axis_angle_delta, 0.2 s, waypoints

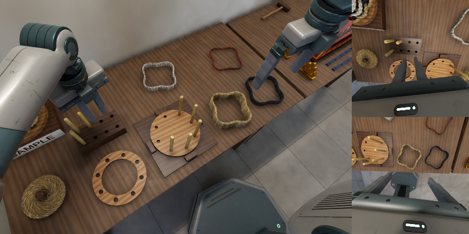R 438 -58 302, 0 0 -100, 0 -100 0, 128. L 601 428 186, 0 -1 -100, 34 -94 0, 26. Base. Camera 267 362 701, 39 -24 -89, -45 -89 5

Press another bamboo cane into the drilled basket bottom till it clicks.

right position: 0.0 0.0 0.0; rotation: 0.93 -0.36 -0.08 0.1
left position: 4.2 4.5 -0.7; rotation: 0.63 -0.70 0.32 0.4
base: 0.0 0.0 0.0
